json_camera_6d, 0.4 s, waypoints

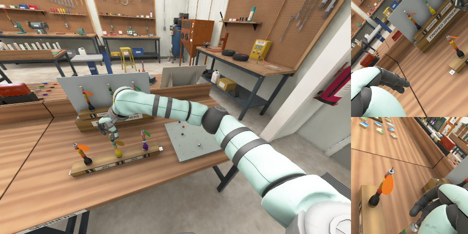R -266 80 466, -13 88 46, -91 -29 29, 17, tips 14 19 90, 14 60 92, 5 36 62. L -469 162 130, -5 77 63, 34 61 -72, 81, tips 13 10 103, 18 -89 104, 3 -90 105. Base. Head -20 32. Camera 550, 5 -77 -63
{"right": {"position": [-0.266, 0.080, 0.466], "rotation": [-0.391, 0.379, -0.839, -0.911, -0.292, 0.292], "gripper": 0.017, "thumb": [0.014, 0.019, 0.090], "index": [0.014, 0.060, 0.092], "middle": [0.005, 0.036, 0.062]}, "left": {"position": [-0.469, 0.162, 0.130], "rotation": [0.939, -0.180, 0.293, 0.340, 0.609, -0.717], "gripper": 0.081, "thumb": [0.013, 0.010, 0.103], "index": [0.018, -0.089, 0.104], "middle": [0.003, -0.090, 0.105]}, "base": [0.000, 0.000, 0.000], "head": [-0.352, 0.551]}

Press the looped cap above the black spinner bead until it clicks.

{"right": {"position": [-0.268, 0.093, 0.477], "rotation": [-0.409, 0.382, -0.829, -0.902, -0.307, 0.304], "gripper": 0.017, "thumb": [0.014, 0.018, 0.090], "index": [0.014, 0.059, 0.092], "middle": [0.006, 0.036, 0.062]}, "left": {"position": [-0.468, 0.162, 0.130], "rotation": [0.939, -0.180, 0.293, 0.340, 0.609, -0.717], "gripper": 0.081, "thumb": [0.013, 0.010, 0.103], "index": [0.018, -0.089, 0.104], "middle": [0.003, -0.090, 0.105]}, "base": [0.000, 0.000, 0.000], "head": [-0.352, 0.551]}
